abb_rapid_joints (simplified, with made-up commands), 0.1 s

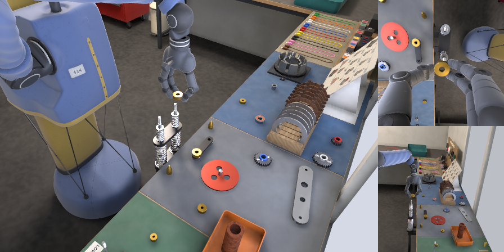R joints 141 20 -115 108 -70 43 -2, 651 -19 209, 0 0 -100, -100 6 0, 26, tips 0 -25 176, 15 25 178, -15 22 178. Torso joints 459. Base. Camera 1088 -664 782, -38 63 -68, 84 54 3
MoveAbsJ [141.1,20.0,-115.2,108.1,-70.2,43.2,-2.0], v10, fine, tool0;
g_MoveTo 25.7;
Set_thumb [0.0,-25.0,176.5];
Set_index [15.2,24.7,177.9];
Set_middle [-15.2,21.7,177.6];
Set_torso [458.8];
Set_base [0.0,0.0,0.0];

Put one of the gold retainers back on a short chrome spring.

MoveAbsJ [140.3,20.7,-114.9,110.1,-69.6,42.2,-1.8], v150, fine, tool0;
g_MoveTo 10.9;
Set_thumb [0.0,-14.5,173.3];
Set_index [15.2,14.8,175.0];
Set_middle [-15.2,15.0,175.7];
